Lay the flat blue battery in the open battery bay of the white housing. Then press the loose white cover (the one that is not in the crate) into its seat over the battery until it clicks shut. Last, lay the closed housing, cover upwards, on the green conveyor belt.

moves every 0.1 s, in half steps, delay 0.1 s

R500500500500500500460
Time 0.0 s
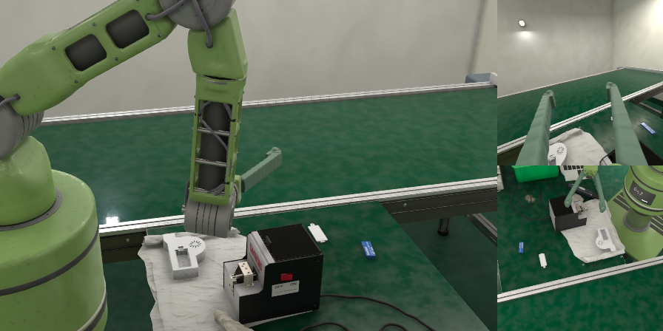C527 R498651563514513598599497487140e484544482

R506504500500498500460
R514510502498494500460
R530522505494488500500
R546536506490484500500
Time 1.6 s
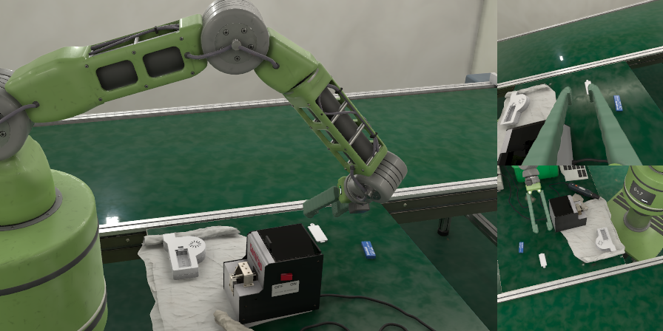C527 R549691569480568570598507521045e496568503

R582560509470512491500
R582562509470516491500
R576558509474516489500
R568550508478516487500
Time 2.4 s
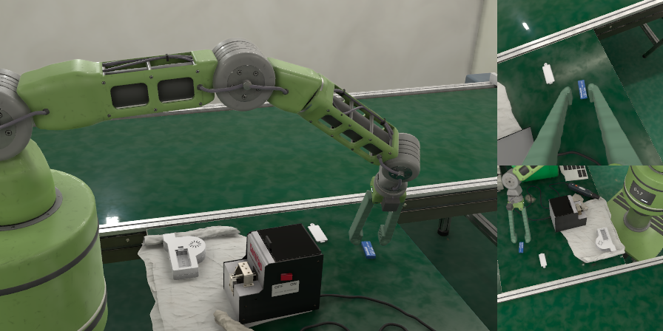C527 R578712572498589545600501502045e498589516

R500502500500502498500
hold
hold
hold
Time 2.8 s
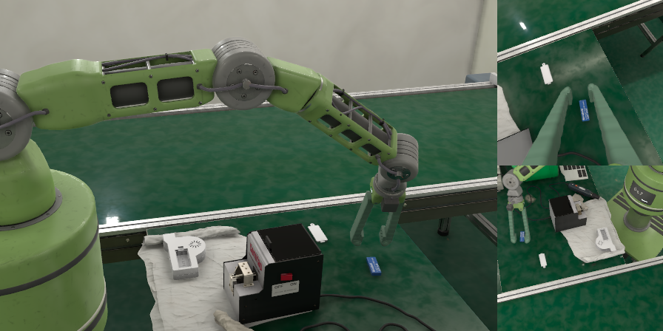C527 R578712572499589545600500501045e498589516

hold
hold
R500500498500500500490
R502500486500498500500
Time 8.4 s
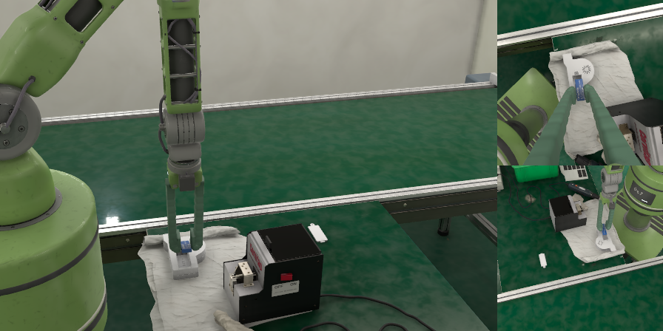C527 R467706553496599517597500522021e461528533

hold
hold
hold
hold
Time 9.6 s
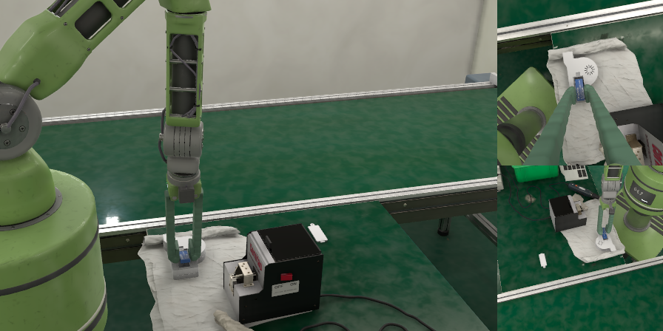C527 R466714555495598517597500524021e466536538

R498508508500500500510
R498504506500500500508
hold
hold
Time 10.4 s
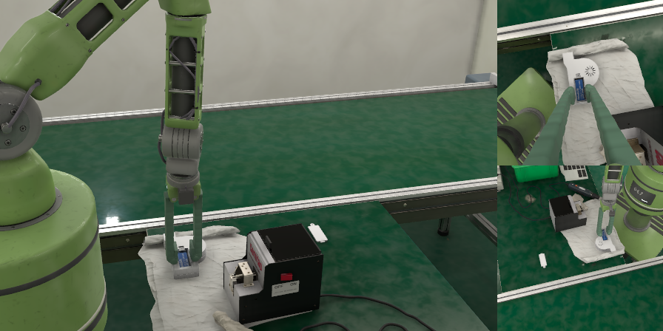C527 R466715556496599516597500524028e466537540

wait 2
R500490500
R504476502502502500500
R522466513508506502500
R545464526512510504522
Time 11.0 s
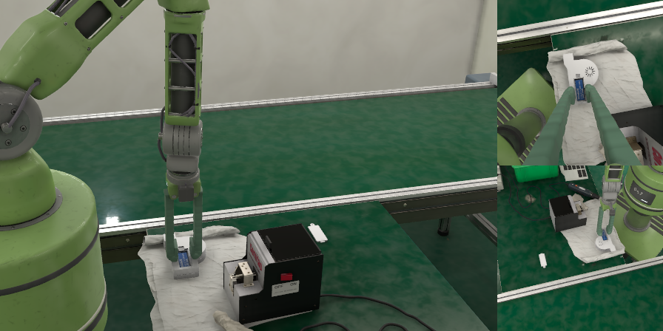C527 R466713556496598517597500524028e465535539

R567478540516512505500
R582496549520512505500
R588502553520510507500
R588500555520508507500
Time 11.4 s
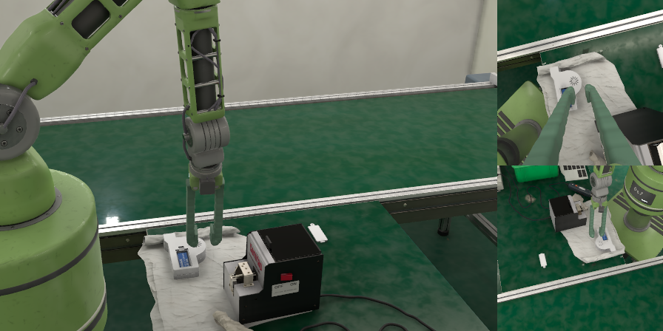C527 R480708564495596529599501515028e468534532

R588500553516504507500
R588502553512500508500
R588502553506496506500
R588502551502494502500
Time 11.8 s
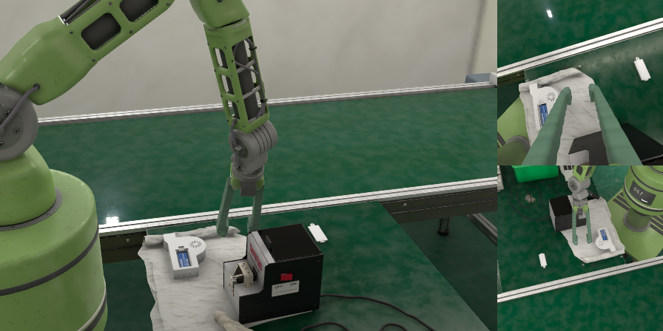C527 R499709576489591540599506513050e477543529

R588502551498492500500
R588502551494490498500
R588502553490490494500
R588504551486490490500
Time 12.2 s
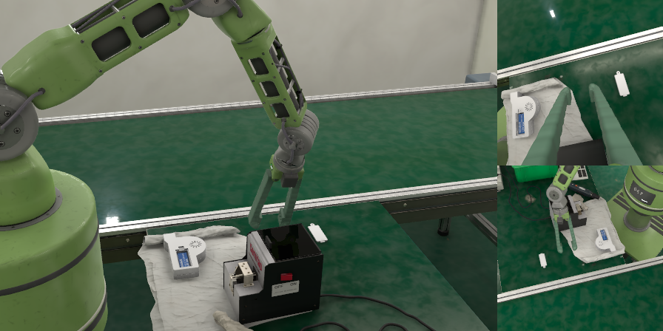C527 R519709587484592537598509520050e482554533

R588504551482492487500
R588506549477494485500
R576514543479496483500
R559524534483500483500
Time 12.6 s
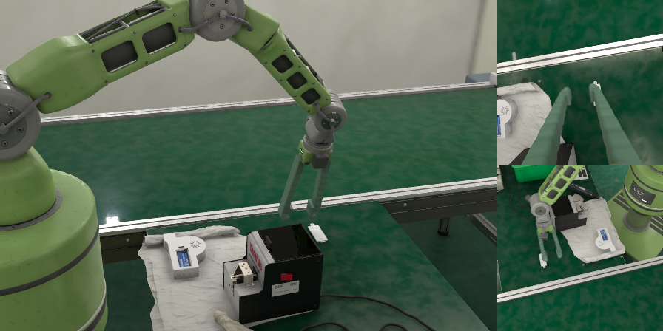C527 R538710597488597522596506526050e483568543

R535528521492500488500
R514526510498500494500
R506516502
R500506500
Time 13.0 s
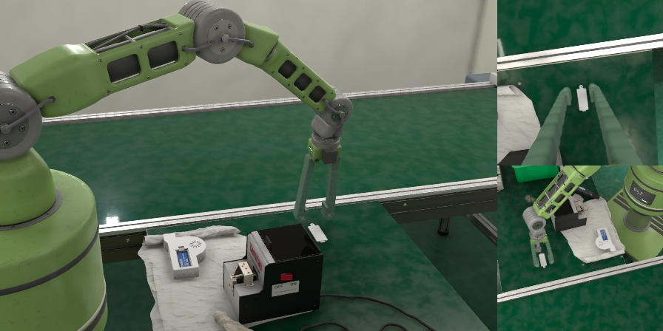C527 R546716602495599513597501526050e483579548

hold
hold
hold
R500510502500500500488
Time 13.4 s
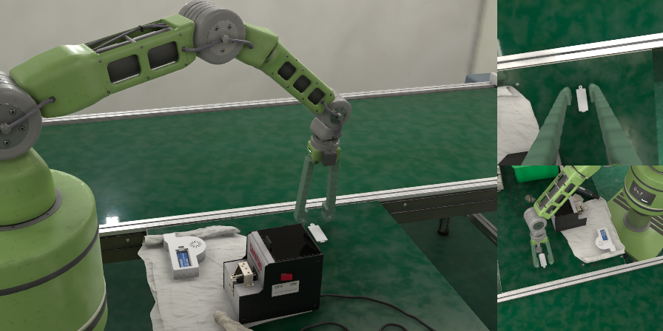C527 R546716602496599513597500526050e483579548

R502520502
R502524502
R502522502
R500520502
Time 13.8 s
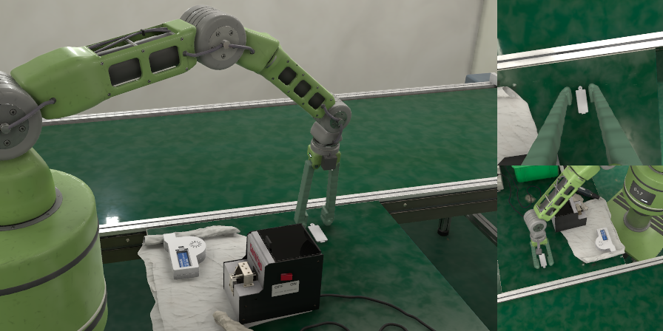C527 R547720602496599513597501526044e484582549

R500516502
R500508500
hold
hold
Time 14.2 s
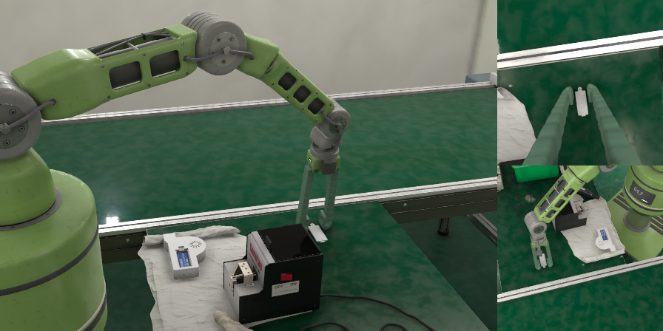C527 R547723602496599513597500526038e484585549

R500506500500500500490
R500506500500500500490
R500506500500500500490
hold
R500506500500500500490
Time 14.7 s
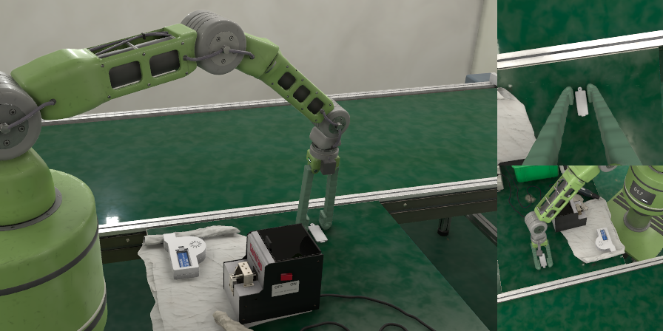C527 R547723602497599513597500526036e484584549

R500506500500500500492
hold
hold
R500506500500500500494
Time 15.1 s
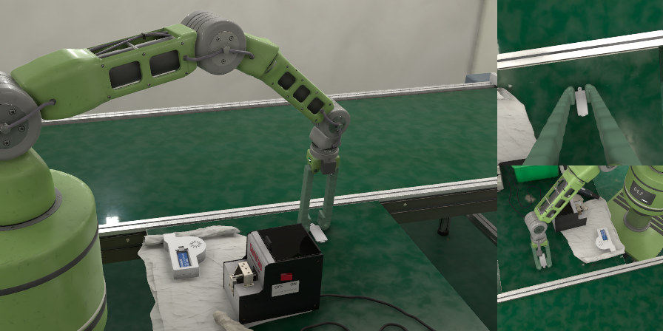C527 R547723602497599513597500526028e484585549

hold
hold
hold
R498492498
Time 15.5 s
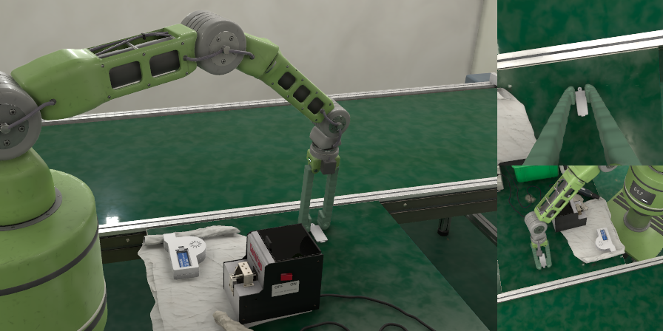C527 R547723602497599513597500526026e484585549

R498476498502500502500
R492446496504500504500
R482428495506500508500
R463436485514498514500
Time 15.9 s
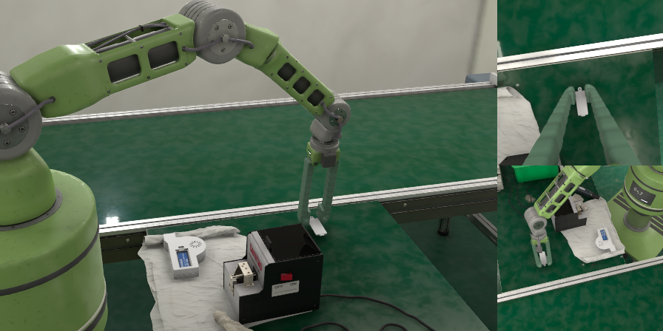C527 R546715602496599516597500526026e483579548

R443458478523498519500
R431478474529502521500
R425488473531504519500
R421494471531506517500
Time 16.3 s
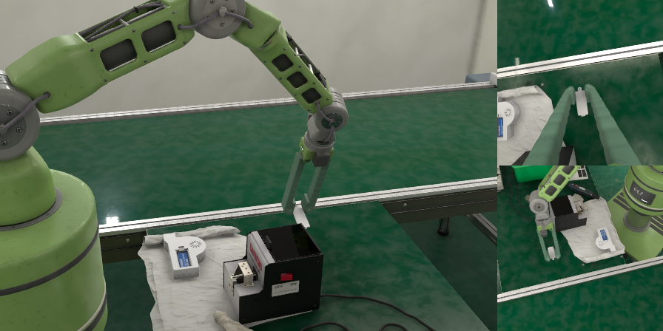C527 R533706597484593533596507526026e483564540

R417496469529510515500
R411496467526514511500
R409494465522516505500
R409494463516514499500
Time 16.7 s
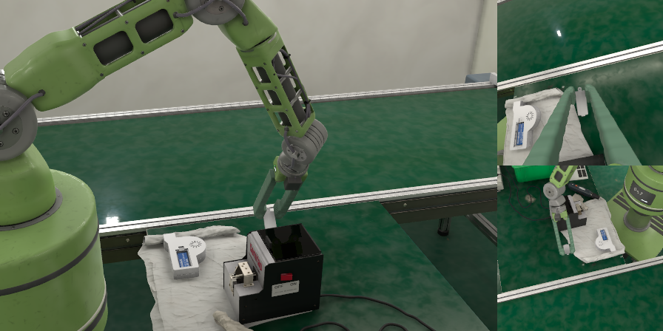C527 R514705590482583553598510518026e484555529

R409496463510514498500
R407498463502512494500
R407498461496506488500
R407498461490500486500
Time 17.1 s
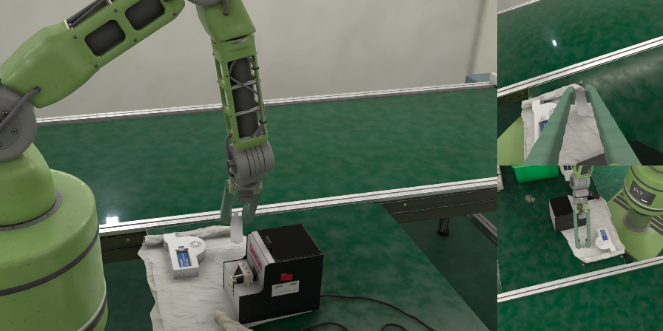C527 R493704582492580560600504508026e480545525

R409498461483496485500
R413498461479490483500
R415500463477484483500
R425508467479482485500
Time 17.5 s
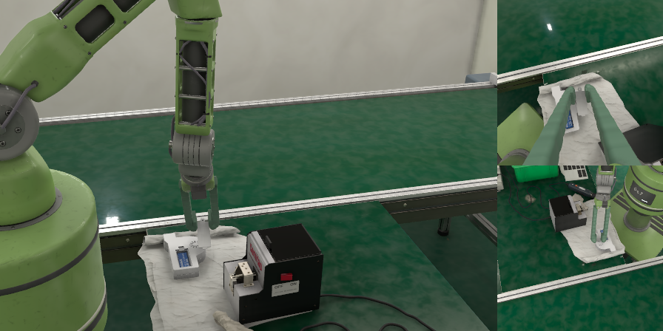C527 R473704573501587549599492513026e471536530

R441518474482484489500
R465524485488490492500
R486526492494494498500
R498516498
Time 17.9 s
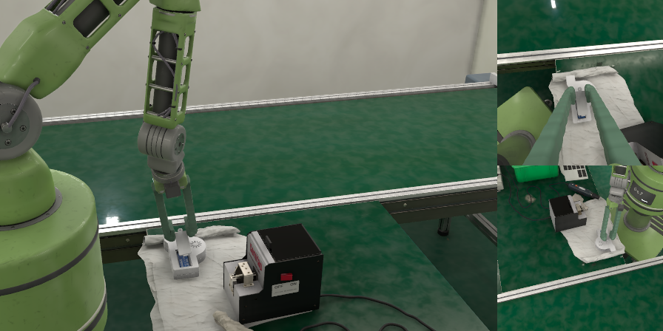C527 R462708569504592539596486524026e464535539

hold
R500500500
R500500500500500498500
hold
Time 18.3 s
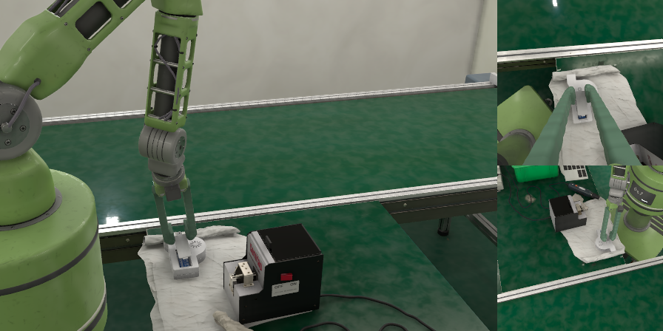C527 R462709569503592539596486524026e465536540

hold
R502504494
R506508486
R504510486
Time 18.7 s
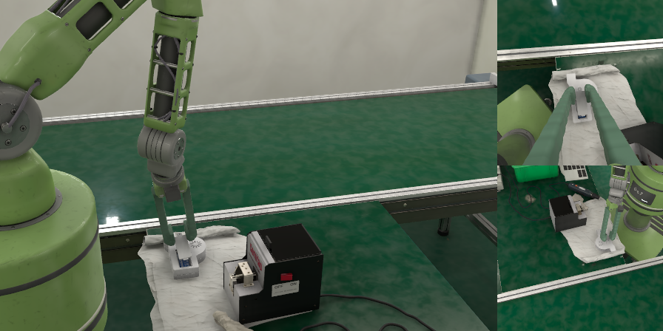C527 R463710568504592539596486524026e465537540

R502512490
R502510494
hold
R498502498
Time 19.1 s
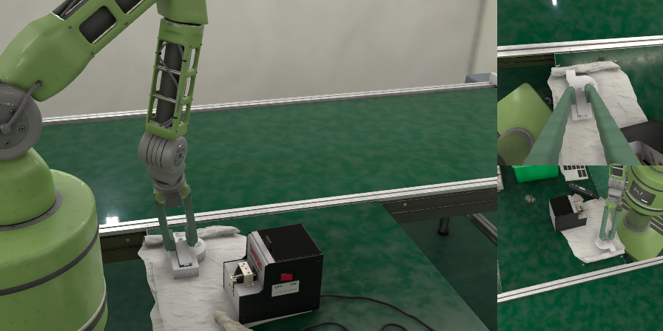C527 R463712566504592539596486524026e469539539

R496502498
R498502496
R498502496
hold
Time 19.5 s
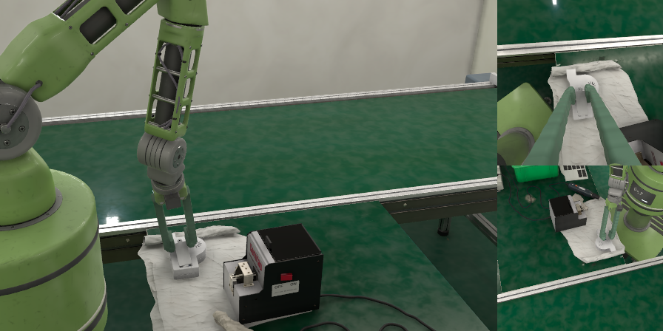C527 R463712565504592539596486524026e469540539

R500502498500500504500
R502502498498500510500
R504502498496500514500
R504502500497500516500
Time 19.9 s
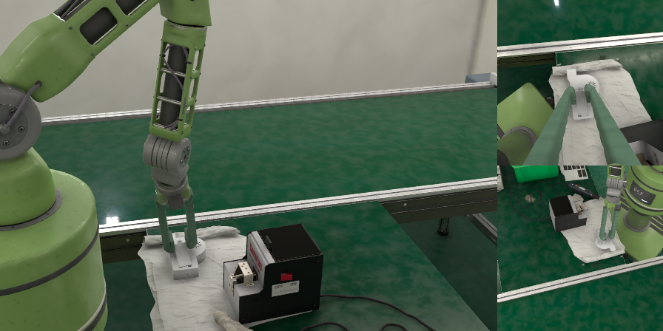C527 R463712565499592538597491524026e470540538

R506504500497500516500
R506504498498500510500
R504502498
R502500496
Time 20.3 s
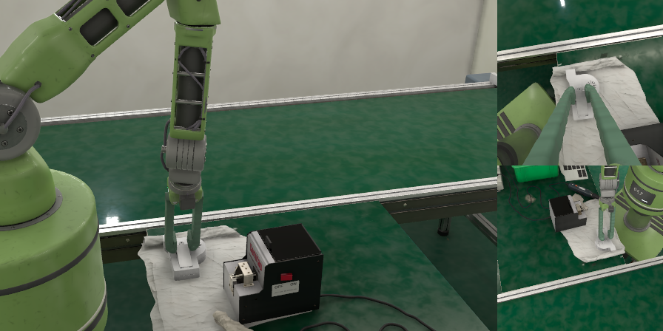C527 R464713564491593536597500525026e471540535

R502500494
R502502492498500500500
R500502494
R500502498498500498500
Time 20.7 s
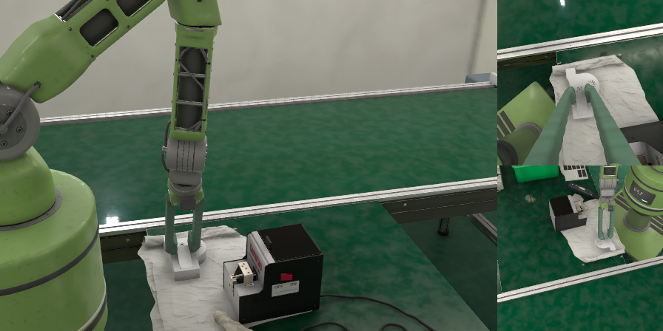C527 R464713563491593536597500524026e472540534

R500500498
hold
hold
R500500500500500500510
